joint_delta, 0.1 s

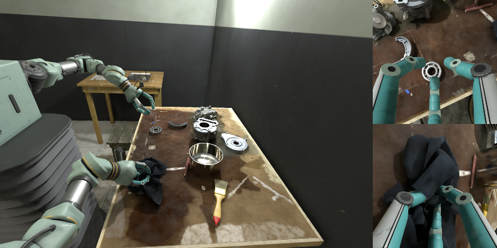R joints 68 29 -98 121 37 -70 149, 491 26 18, 58 48 -66, 81 -45 38, 3, tips 0 -8 148, 7 6 149, -8 7 148. L joints 53 86 -58 132 -137 56 -47, 474 354 151, 68 -22 -69, -6 -97 25, 35, tips 0 26 147, 22 -13 147, -22 -13 147. Torso joints 273. Camera 593 -472 556, 9 86 -51, 100 -7 5

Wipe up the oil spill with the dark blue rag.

R472508503559490434536506t500519489i479486484m521486485 L501500501501499502500499t500500500i500500500m500500500
